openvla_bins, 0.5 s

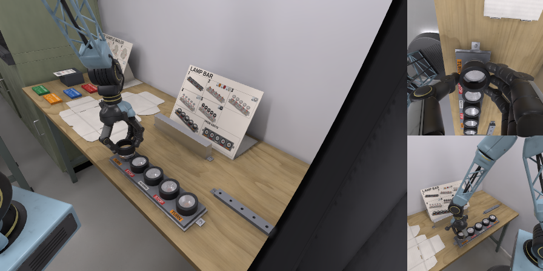R -303 30 886, 4 84 54, 67 -42 61, 63, tips 0 -44 175, 30 29 178, 0 42 178, -30 30 178. Camera 1487, 4 -81 -58

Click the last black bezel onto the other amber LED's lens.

127 143 138 128 128 128 81 128 128 128 128 128 128 128 128 128 128 128 128
